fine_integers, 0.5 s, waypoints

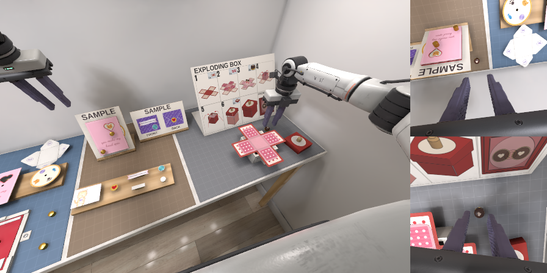R 555 -454 49, 0 0 -100, -14 -99 0, 36. L 678 336 228, 24 2 -97, -10 99 0, 36. Base. Head -16 48. Camera 146 -22 524, 64 -18 -74, -28 -96 0
55548,-45421,4869,-31332,2255,66,3560,67753,33611,22824,-1508,28962,159,3580,0,0,0,-2787,8389

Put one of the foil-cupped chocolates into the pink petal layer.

55666,-45553,1609,-31271,-3176,-25,3260,67706,33577,22850,-1512,28963,157,3580,-1,1,0,-2779,8389
